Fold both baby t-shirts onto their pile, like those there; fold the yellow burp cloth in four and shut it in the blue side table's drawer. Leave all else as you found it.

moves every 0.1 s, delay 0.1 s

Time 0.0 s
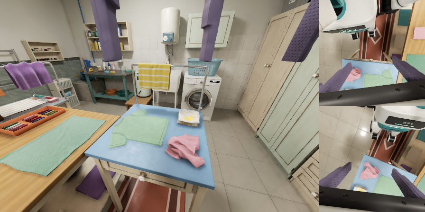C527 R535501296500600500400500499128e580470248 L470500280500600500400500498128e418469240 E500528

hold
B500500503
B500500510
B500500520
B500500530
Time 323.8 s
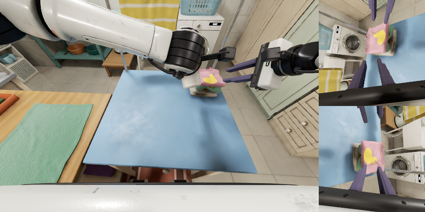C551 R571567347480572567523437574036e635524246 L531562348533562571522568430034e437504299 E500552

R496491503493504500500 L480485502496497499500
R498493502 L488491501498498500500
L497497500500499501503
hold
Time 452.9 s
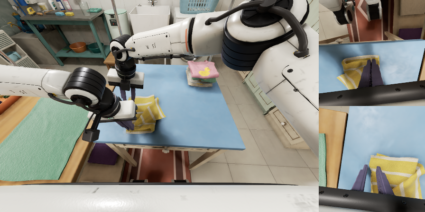C551 R461600336483598504598517503030e537514300 L469602302511598515401511497003e388525285 E500552

R497490500
hold
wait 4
R500501501
hold
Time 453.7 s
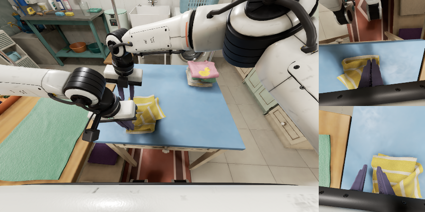C551 R460596336483598505598517503030e537512299 L469602302511598515401511497003e388525285 E500552

hold
hold
R507494500499502500500
R513489499499504499503
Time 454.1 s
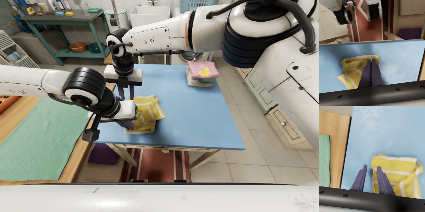C551 R461596336483598504598517503030e537513299 L469602302511598515401511497003e388525285 E500552

R515487500499504499500
R515488499499504498500
R516489499499505498500
R517491497499505499500
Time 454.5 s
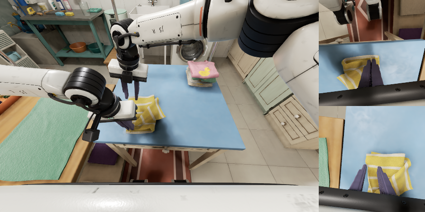C551 R467591336485599504599515496033e542508299 L469602302511598515401511497003e388525285 E500552

R520494496499507499500
R522497495499509498500
R523498493498510498500
R524499492498510499500
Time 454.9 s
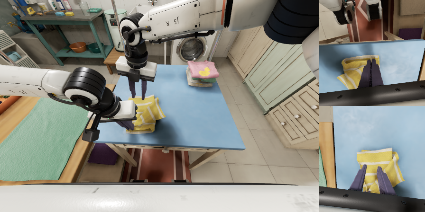C551 R477588334488599505598513484033e549503299 L469602302511598515401511497003e388525285 E500552

R525500492498510499500
R525501492499510498500
R523501491499510498500e514487494
R522502491498509499500e514489494
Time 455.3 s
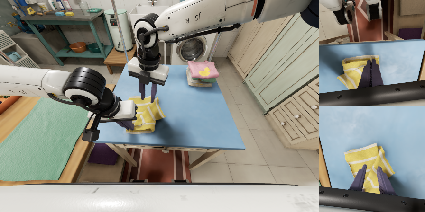C551 R488588330490599505594511469033e558498297 L469602302511598515401511497003e388525285 E500552

R520504491498508499500
R519506490499507499500
R517507490500506499500
R516509490499506499500
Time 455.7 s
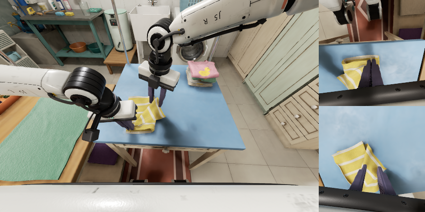C551 R497590326491600504590510457033e564493295 L469601302511598515401511497003e388525285 E500552

R514509489499506499500
R515509489499506499500
R515509490499506499500
R514509490499505499500
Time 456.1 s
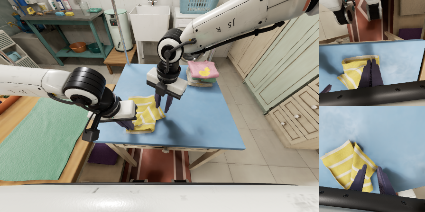C551 R503594322493600504585508449033e568491293 L469601302511598515401511497003e388525285 E500552

R508505494500503500500
R503501498
hold
hold
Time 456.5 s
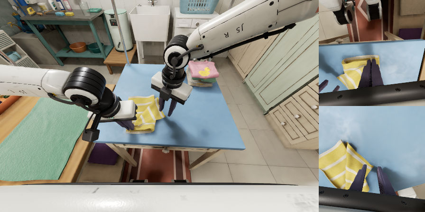C551 R506596319493600504583508445033e570490292 L469602302511598515401511497003e388525285 E500552

R498504500
R497509500500499499500
R496510501500498499500
R496510500
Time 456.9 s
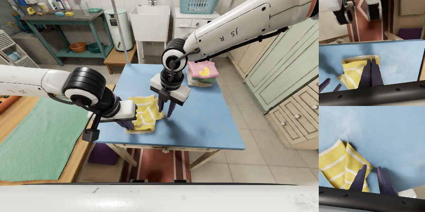C551 R506598319494600504584507446033e569491293 L469602302511598515401511497003e388525285 E500552

R497510499500499500500
R497509500500498500500
R498508501
R499507500
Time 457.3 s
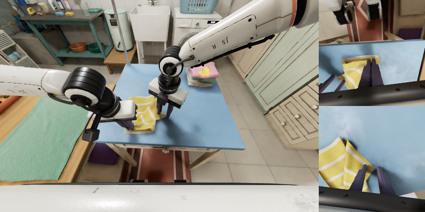C551 R504603319494600504585507448033e566493295 L469602302511598515401511497003e388525285 E500552

R500505500
R500505500
hold
hold
R500503500500500501496
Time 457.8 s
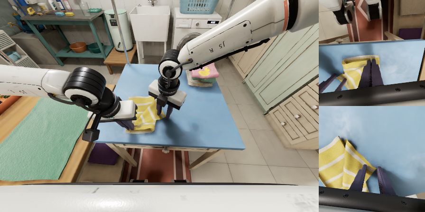C551 R504604320494600504585507448033e566495296 L469602302511598515401511497003e388525285 E500552

hold
hold
hold
R499503501
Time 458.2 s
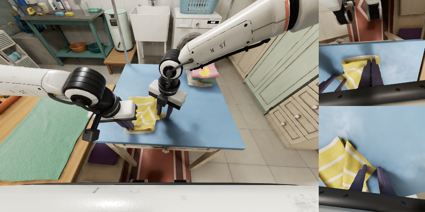C551 R504604319494600503585507448031e566495296 L469602302511598515401511497003e388525285 E500552

R498503501500500501497
R498503501500500501494
R497503502501500501500
hold
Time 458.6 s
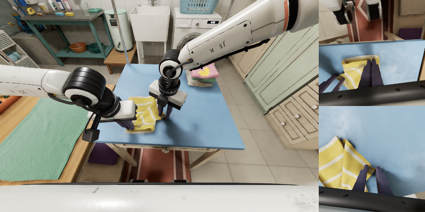C551 R505604319495600503585506448025e566495296 L469602302511598515401511497003e388525285 E500552

hold
R496502503501500502493
hold
hold
